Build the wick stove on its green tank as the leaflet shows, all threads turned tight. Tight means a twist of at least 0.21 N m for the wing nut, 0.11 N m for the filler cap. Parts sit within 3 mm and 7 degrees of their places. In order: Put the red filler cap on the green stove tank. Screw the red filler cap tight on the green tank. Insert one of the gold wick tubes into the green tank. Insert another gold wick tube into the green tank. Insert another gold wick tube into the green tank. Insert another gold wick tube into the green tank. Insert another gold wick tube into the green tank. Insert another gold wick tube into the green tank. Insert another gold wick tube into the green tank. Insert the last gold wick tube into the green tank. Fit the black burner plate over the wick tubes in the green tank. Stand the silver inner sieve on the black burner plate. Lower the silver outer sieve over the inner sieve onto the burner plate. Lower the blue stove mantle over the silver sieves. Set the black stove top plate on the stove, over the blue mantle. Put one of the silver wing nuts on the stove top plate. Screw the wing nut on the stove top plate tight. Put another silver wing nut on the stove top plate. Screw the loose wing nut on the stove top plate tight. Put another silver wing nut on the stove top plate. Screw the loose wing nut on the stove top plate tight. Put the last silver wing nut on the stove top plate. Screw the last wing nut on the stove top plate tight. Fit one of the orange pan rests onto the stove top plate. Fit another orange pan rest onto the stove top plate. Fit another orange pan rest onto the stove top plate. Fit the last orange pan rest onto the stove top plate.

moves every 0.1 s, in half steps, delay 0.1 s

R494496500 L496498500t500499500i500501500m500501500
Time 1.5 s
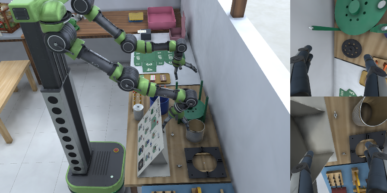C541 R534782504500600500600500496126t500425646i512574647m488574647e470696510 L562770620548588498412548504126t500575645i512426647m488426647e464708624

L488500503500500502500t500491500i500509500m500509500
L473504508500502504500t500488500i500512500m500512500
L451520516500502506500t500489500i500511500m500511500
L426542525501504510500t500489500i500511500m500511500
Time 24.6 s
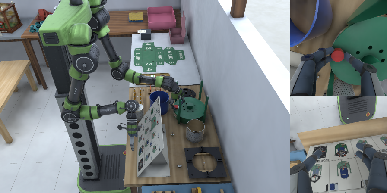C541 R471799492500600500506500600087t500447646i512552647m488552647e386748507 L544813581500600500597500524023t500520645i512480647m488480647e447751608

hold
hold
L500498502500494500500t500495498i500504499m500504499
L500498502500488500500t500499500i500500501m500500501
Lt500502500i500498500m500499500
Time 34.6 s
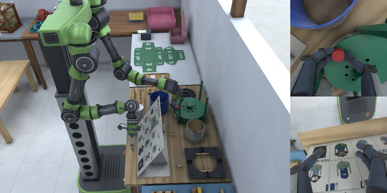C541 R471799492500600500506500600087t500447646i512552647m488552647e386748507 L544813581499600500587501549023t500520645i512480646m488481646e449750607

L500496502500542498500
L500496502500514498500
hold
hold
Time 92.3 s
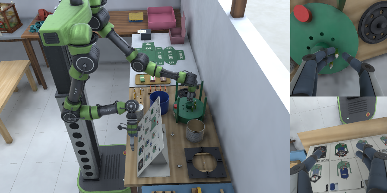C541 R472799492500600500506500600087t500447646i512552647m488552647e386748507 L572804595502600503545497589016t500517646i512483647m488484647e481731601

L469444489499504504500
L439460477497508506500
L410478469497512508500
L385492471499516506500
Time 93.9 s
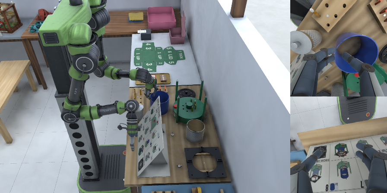C541 R471799492500600500506500600087t500447646i512552647m488552647e386748507 L497797593501600502577498564016t500517646i512484647m488484647e413755623

L373516524498514502500
L385522524498514502500
L402526520497510504500
L429528514497508504500
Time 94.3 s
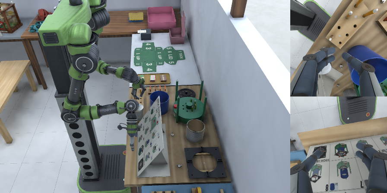C541 R471799492500600500506500600087t500447646i512552647m488552647e386748507 L474800598501600501582499557016t500517646i512484647m488484647e392748642

L454528507
L477520505
hold
hold
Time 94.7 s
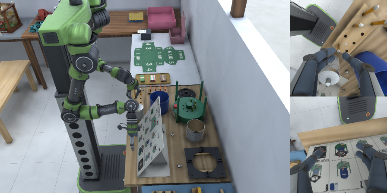C541 R471799492500600500506500600087t500447646i512552647m488552647e386748507 L468804599500600500583500555016t500517646i512484647m488484647e389746647

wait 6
L500500498
hold
L500500498
hold
hold
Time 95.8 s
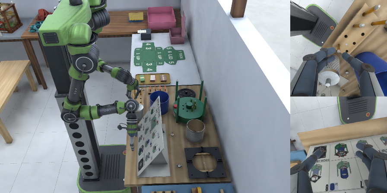C541 R471799492500600500506500600087t500447646i512552647m488552647e386748507 L468804598500600500583500555016t500517646i512484647m488484647e390746647

L506518501
L512534504t500495500i500505500m500505500
L512544504
L506540501t500494500i500505500m500506500
L502528500t500494500i500506500m500506500
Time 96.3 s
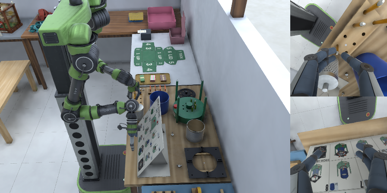C541 R471799492500600500506500600087t500447646i512552647m488552647e386748507 L469810599500600500583500555008t500513646i512487647m488488647e390746645

Lt500495500i500505500m500506500
Lt500494500i500506500m500506500
Lt500498499i500502499m500502499
Lt500497498i500502498m500502498
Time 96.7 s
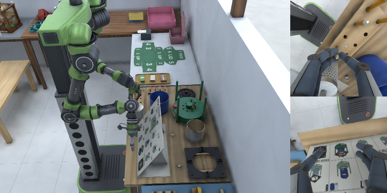C541 R471799492500600500506500600087t500447646i512552647m488552647e386748507 L470812599500600500583500555000t500508646i512492647m488493647e390746645

hold
Lt500495499i500504499m500504499
L498496500
L498482500
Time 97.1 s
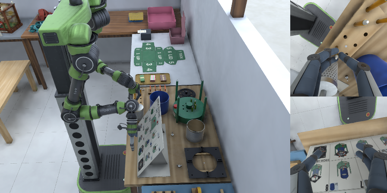C541 R471799492500600500506500600087t500447646i512552647m488552647e386748507 L470812599500600500583500555000t500507645i512492646m488494646e390746645

L500466500
L500460500
L500462500
L498476500
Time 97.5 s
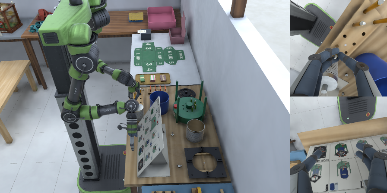C541 R471799492500600500506500600087t500447646i512552647m488552647e386748507 L469808599500600500583500555000t500505645i512493647m488495646e389746645

hold
L500496500
hold
hold
L504478499
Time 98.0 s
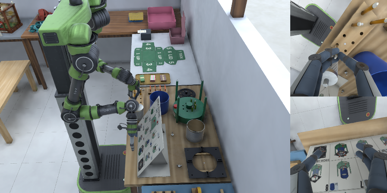C541 R471799492500600500506500600087t500447646i512552647m488552647e386748507 L469805599500600500583500555000t500505645i512494647m488495646e389746645

L515454496
L538426491
L563412485502502500500
L589412483
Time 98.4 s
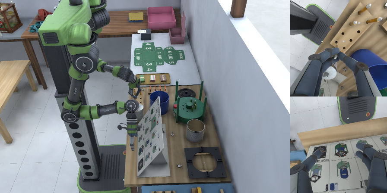C541 R471799493500600500506500600087t500447646i512552647m488552647e386748507 L473796598500600500583500555000t500505645i512494647m488495646e393749640

L608422479502504502500
L620436479502504502500
L627450478502506500500
L630462479
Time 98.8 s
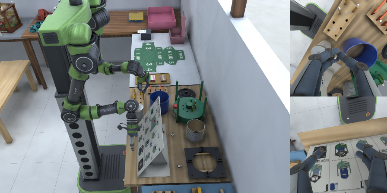C541 R471799492500600500506500600087t500447646i512552647m488552647e386748507 L492783594499600501585501553000t500505645i512494647m488495646e410755624

L632472479500506498500
L633484475
L633494473500506498500
L634502469500506498500
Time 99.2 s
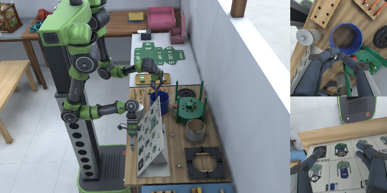C541 R471799492500600500506500600087t500447646i512552647m488552647e386748507 L516779590499600501586500551000t500505645i512494647m488495646e431755614

L632510465500506498500
L629518462498504498500
L625524458498504498500
L622532453500504498500
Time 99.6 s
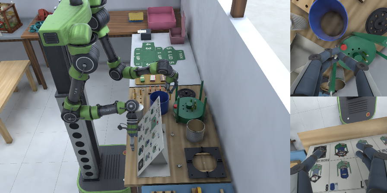C541 R472799492500600500506500600087t500447646i512552647m488552647e386748507 L537781585499600501588501548000t500505645i512494647m488495646e446751608

L616538450
L598548452
L577552459
L546552474
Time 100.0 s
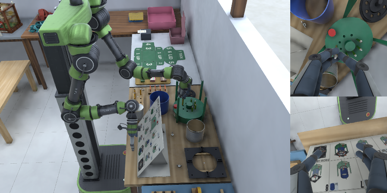C541 R472799492500600500506500600087t500447646i512552647m488552647e386748507 L559788576498600502589501547000t500505645i512494647m488495646e467741599

L520546487500500498500
L501532496
L496514499
hold
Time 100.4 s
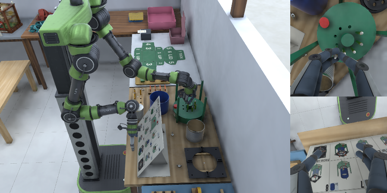C541 R472799492500600500506500600087t500447646i512552647m488552647e386748507 L564795573499600502589500547000t500505645i512494647m488495646e469739598

hold
hold
hold
hold
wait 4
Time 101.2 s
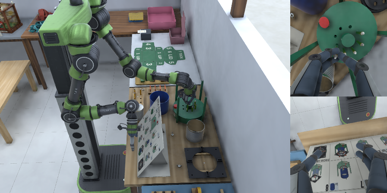C541 R471799492500600500506500600087t500447646i512552647m488552647e386748507 L564796573499600502589500546000t500505645i512494647m488495646e469739598

L498498502
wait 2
L497498504500502500500
L497500506
L497504506
L497508504
L498510502
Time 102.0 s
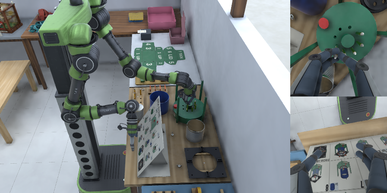C541 R471799492500600500506500600087t500447646i512552647m488552647e386748507 L563796574499600502589500546000t500505645i512494647m488495646e468740598

L498512502
L498512500
L498512500
hold
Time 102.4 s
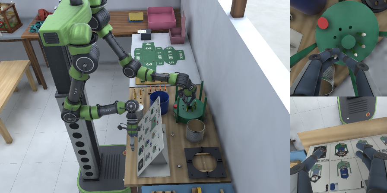C541 R471799492500600500506500600087t500447646i512552647m488552647e386748507 L563799574499600502589500546000t500505645i512494647m488495646e468740598

hold
L498500502
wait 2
L498516502
L498534502
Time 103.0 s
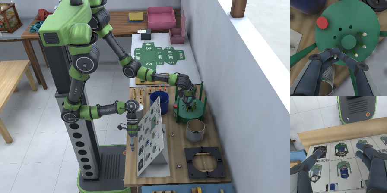C541 R471799492500600500506500600087t500447646i512552647m488552647e386748507 L563800574499600502589500546000t500505645i512494647m488495646e469740598

L498544502
L498538502i500503499m500502499
L498524502t500501499i500500499m500499499
L498508500t500507500i500495500m500493500
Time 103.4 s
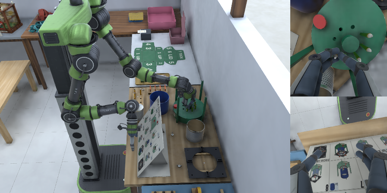C541 R471799492500600500506500600087t500447646i512552647m488552647e386748507 L563807574499600502589500546000t500505645i512494647m488495646e469739598

Lt500511500i500491500m500490501
Li500491500m500489501
Li500492500m500490501
L498494502i500494500m500492500
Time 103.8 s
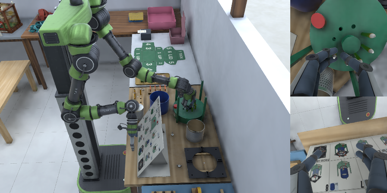C541 R472799492500600500506500600087t500447646i512552647m488552647e386748507 L563807574499600502589500546011t500515645i512486646m488487646e469739598

L498476502i500498500m500497500
L495454503t500502500m500501500
L487426508t500501500i500501500
L473410516
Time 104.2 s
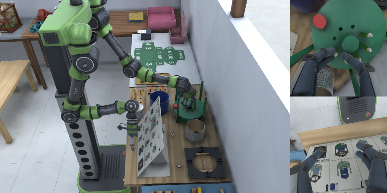C541 R471799492500600500506500600087t500447646i512552647m488552647e386748507 L563802574499600502589500546017t500517645i512483646m488483646e468740598

L447408533
L420420549
L400440560
L391458567
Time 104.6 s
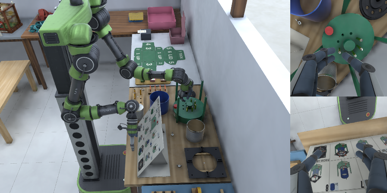C541 R472799492500600500506500600087t500447646i512552647m488552647e386748507 L556789578500600502589499546016t500517645i512484646m488484646e461745602

L385476570500498500500
L383488570500496500500
L381500569502492500500
L383508570502490500500
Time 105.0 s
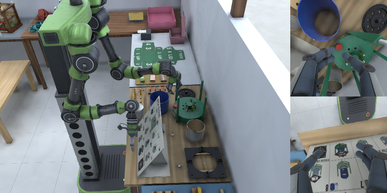C541 R471799492500600500506500600087t500447646i512552647m488552647e386748507 L534783591500600502588499547016t500517645i512484646m488484646e438754612

L383516570502490500500
L385522570502488500500
L387528570502486500500
L388534573500484500500
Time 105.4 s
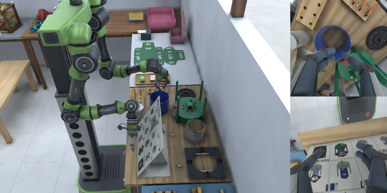C541 R471799492500600500506500600087t500447646i512552647m488552647e386748507 L516785602501600502586498552016t500517645i512484646m488484646e423755618

L390538573500484500500
L394542575500482500500
L398544576500480500500
L404546579498480500500
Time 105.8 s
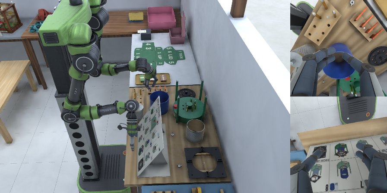C541 R471799492500600500506500600087t500447646i512552647m488552647e386748507 L495793617501600502579498561016t500517645i512484646m488484646e395752624

L416544575498482500500
L430542567498484502500
L450538549498488502500
L469532534498492502500
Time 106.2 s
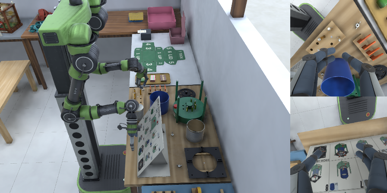C541 R471799492500600500506500600087t500447646i512552647m488552647e386748507 L481801629500600500572500569016t500517645i512484646m488484646e381747619

L485520518
L495510507
hold
hold
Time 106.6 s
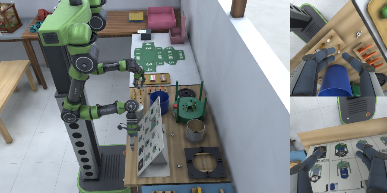C541 R471799492500600500506500600087t500447646i512552647m488552647e386748507 L478804633500600500570501571016t500517645i512484646m488484646e380746617

hold
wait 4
L502500498
hold
hold
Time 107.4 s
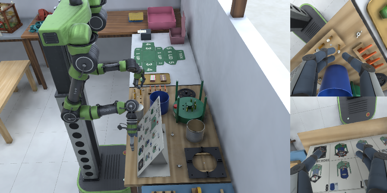C541 R471799492500600500506500600087t500447646i512552647m488552647e386748507 L478804632500600500570500571016t500517645i512484646m488484646e380746617

hold
L506518503
L511534506t500496500i500503500m500504500
L511544506t500495500i500504500m500505500
L506542503
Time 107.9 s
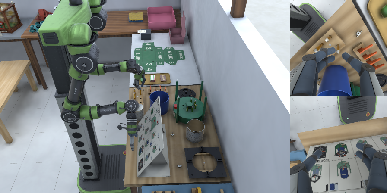C541 R471799492500600500506500600087t500447646i512552647m488552647e386748507 L480808633500600500570500571013t500516645i512485646m488485647e382747617

L502528500t500495500i500504500m500505500
Lt500495500i500504500m500505500
Lt500495500i500504500m500505500
Lt500495500i500504500m500505500
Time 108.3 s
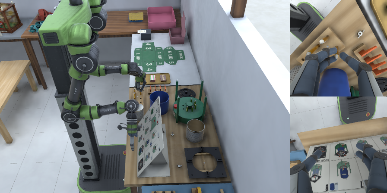C541 R471799492500600500506500600087t500447646i512552647m488552647e386748507 L480812633500600500570500571002t500510645i512489646m488491647e382747617

Lt500499500i500504500m500504500
Lt500498499i500501500m500502499
Lt500498498i500501499
L498498500t500495498i500503499m500502499
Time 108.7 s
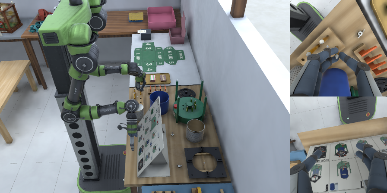C541 R471799492500600500506500600087t500447646i512552647m488552647e386748507 L480812633500600500570500571000t500508646i512491647m488494647e382747617

L498484500
L500468500
L500458500
L500462500
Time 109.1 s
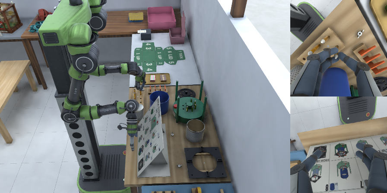C541 R471799492500600500506500600087t500447646i512552647m488552647e386748507 L480809633500600500570500571000t500506645i512491647m488495646e382747617

L500474500m500502499
hold
hold
hold
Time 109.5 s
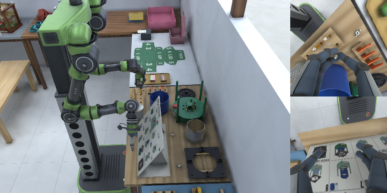C541 R471799492500600500506500600087t500447646i512552647m488552647e386748507 L480805633500600500570500571000t500506645i512491647m488495646e382747617

hold
L506480499
L517458496
L546436493500498500500
